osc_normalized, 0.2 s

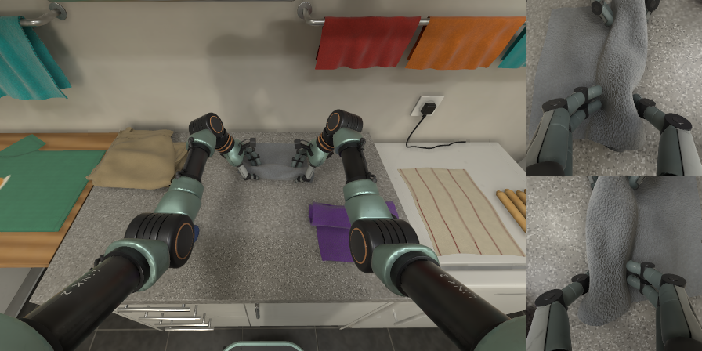R 651 -118 172, 10 41 -91, 99 0 11, 43, tips 0 -34 146, 12 25 147, -12 26 147. L 660 27 172, 12 -53 -84, -99 0 -14, 40, tips 0 32 146, 12 -25 147, -12 -26 147. Base. Head 0 50. Camera 130 0 778, 64 0 -77, 0 -100 0

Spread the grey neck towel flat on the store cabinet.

[-0.003, 0.000, 0.002, 0.001, -0.015, 0.001, 0.52, 0.000, 0.029, -0.010, 0.000, -0.032, -0.009, 0.000, -0.033, -0.009, -0.003, 0.001, 0.002, 0.000, -0.020, 0.000, 0.60, 0.000, -0.035, -0.018, 0.000, 0.061, -0.016, 0.000, 0.061, -0.015, 0.000, 0.000, 0.000, 0.000, 0.000]
